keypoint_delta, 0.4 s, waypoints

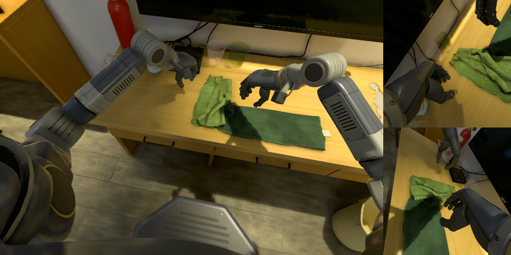R 196 507 401, -2 100 2, -69 -3 73, 31, tips 15 24 124, 21 70 125, 4 70 125, -13 70 122, -28 72 109. L -20 518 494, 0 100 5, -66 4 -75, 30, tips 15 -24 124, 21 -70 125, 4 -70 125, -12 -71 122, -28 -72 109. Camera 1105, 0 87 50, 100 0 0

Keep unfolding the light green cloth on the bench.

R490503518501500509503500499t500500500i500499500m500499500r500500500l500500500 L507503489503500490498501505t500500500i500499500m500499500r500500500l500500500
